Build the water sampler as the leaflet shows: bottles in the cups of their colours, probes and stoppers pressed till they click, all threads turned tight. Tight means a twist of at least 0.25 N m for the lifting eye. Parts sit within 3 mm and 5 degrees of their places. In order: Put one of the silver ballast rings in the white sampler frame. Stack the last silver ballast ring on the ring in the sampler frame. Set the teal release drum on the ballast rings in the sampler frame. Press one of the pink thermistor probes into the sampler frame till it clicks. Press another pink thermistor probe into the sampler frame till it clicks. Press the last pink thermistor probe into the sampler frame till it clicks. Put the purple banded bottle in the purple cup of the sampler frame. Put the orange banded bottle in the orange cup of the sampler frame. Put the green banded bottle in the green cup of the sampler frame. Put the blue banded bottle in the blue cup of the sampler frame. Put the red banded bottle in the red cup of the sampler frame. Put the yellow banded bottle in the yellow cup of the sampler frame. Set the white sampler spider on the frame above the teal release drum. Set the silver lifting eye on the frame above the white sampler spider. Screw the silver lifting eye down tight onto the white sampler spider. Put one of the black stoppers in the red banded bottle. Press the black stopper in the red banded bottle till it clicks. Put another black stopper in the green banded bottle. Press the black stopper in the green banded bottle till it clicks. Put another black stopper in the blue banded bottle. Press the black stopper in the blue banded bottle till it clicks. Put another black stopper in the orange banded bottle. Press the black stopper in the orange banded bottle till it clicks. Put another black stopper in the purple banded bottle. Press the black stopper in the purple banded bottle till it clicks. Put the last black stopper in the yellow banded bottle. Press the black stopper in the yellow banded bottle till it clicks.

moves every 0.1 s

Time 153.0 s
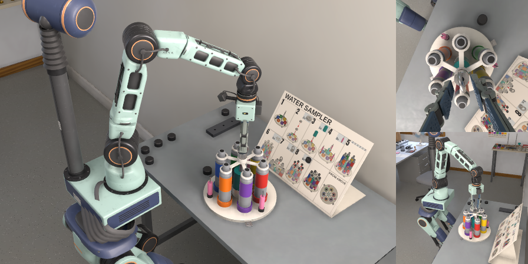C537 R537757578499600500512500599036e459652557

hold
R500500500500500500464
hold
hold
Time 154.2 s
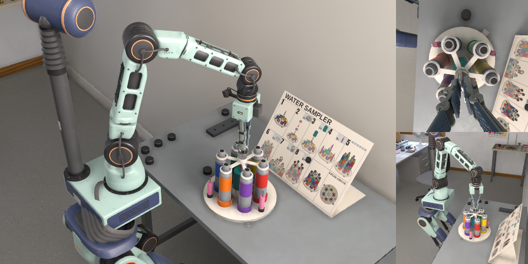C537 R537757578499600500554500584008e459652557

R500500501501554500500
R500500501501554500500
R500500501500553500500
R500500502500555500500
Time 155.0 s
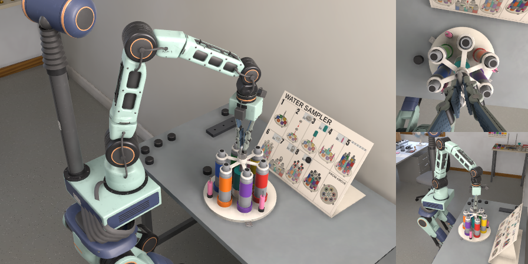C537 R537757577499600500582501442008e458652558

R501500502501554500500
R502500501501554499500
R502500501501554499500
R502500501501554500500
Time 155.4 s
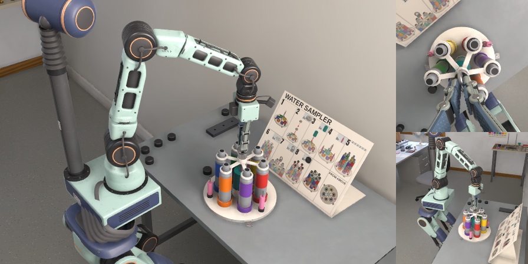C537 R537757578499600500516501401008e458652559

R502500501500554499500
R502500501500555499500
R502500501501554499500
R502500500500554499500
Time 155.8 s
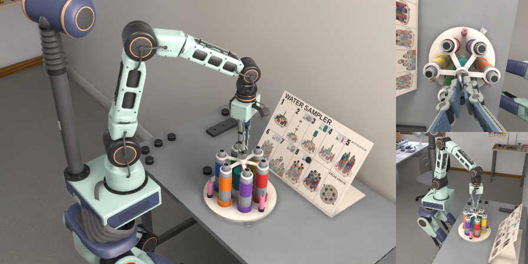C537 R537757578499600500439500421008e458652560

R502500500500554500500
R502500500500553500500
R501500500500554499500
R501500500500554500500
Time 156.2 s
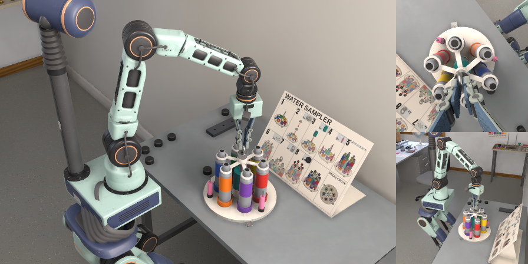C537 R537757578499600500401499489008e458652560

R501500500500553500500
R501500500500554500500
R501500500500554500500
R500500500500552500500
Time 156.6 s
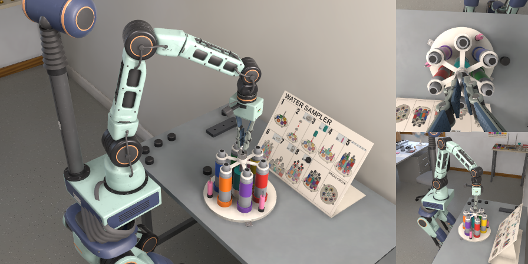C537 R537757578499600500423499563008e458653561

R500500500500544500500
R500500500500535500500
R500500500500520500500
hold
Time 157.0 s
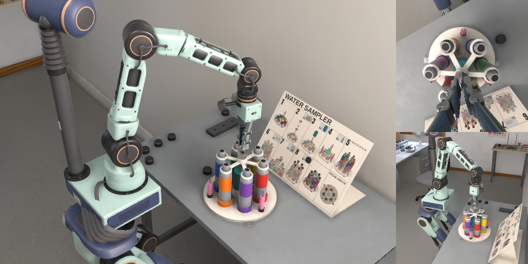C537 R537758578499600500456499590008e458653562

hold
R500500500500500500540
R500500500500500500540
R500500500500500500540
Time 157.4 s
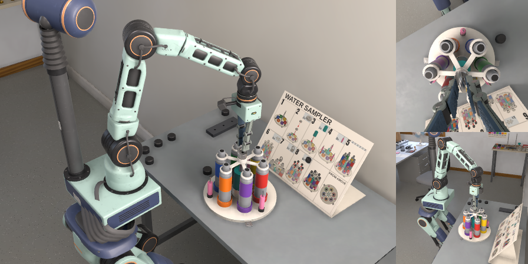C537 R537758578499600500456499590017e458653562

R500500500500500500539
hold
hold
hold
hold
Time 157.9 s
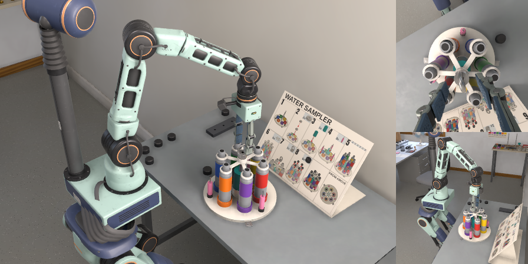C537 R537757578499600500456499590056e458653562

R500500500500498500500
R500500500500487500500
R500500500500474500500
R500500500500462500500
